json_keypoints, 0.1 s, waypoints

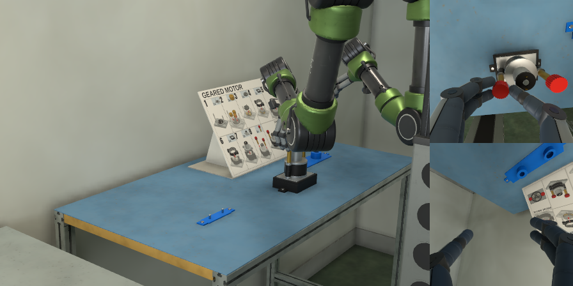R 410 -499 263, 56 -47 -68, 60 80 -7, 89, tips 0 -54 145, 12 53 147, -12 53 147. L 423 -160 141, -1 1 -100, -18 -98 -1, 20, tips 0 20 144, 12 -18 146, -12 -18 146. Base. Camera -541 1368 646, 61 -74 -27, -77 -64 1
{"right": {"points": [343.0, -442.2, 344.1, 377.5, -542.9, 266.3, 442.8, -455.3, 258.8], "thumb": [0.0, -53.7, 145.5], "index": [11.5, 52.6, 146.7], "middle": [-11.5, 53.2, 146.9]}, "left": {"points": [424.1, -160.9, 260.8, 419.5, -179.6, 140.7, 426.9, -139.9, 141.0], "thumb": [0.0, 19.6, 144.3], "index": [11.5, -17.7, 146.1], "middle": [-11.5, -18.0, 146.1]}, "base": [0.0, 0.0, 0.000]}

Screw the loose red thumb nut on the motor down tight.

{"right": {"points": [343.6, -441.9, 344.5, 377.7, -542.7, 266.5, 443.2, -454.8, 258.9], "thumb": [0.0, -53.8, 145.3], "index": [11.5, 52.6, 146.6], "middle": [-11.5, 53.5, 146.8]}, "left": {"points": [423.9, -161.6, 261.1, 433.0, -177.3, 141.0, 413.7, -144.5, 141.2], "thumb": [0.0, 18.5, 145.3], "index": [11.5, -15.8, 146.1], "middle": [-11.5, -16.0, 146.1]}, "base": [-0.1, 0.2, 0.000]}
